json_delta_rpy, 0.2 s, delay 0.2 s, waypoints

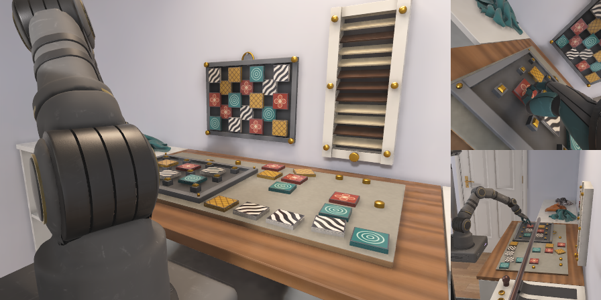R 423 401 37, -7 2 -100, 100 0 -7, 0, tips 28 66 79, 23 97 100, 5 34 54. Base. Camera -114 -268 270, 82 53 -21, 54 -84 -1

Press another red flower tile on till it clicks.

{"arm": {"position": {"x": 1.0, "y": -34.5, "z": 18.5}, "rotation": {"roll": -1.0, "pitch": 2.2, "yaw": 0.0}, "thumb": {"thumb_x": 0.0, "thumb_y": 0.4, "thumb_z": 0.4}, "index": {"index_x": 1.1, "index_y": -5.2, "index_z": 2.4}, "middle": {"middle_x": 0.0, "middle_y": -0.3, "middle_z": 0.7}}, "base": {"forward": -0.9, "left": -0.3, "turn_left": 0.0}}
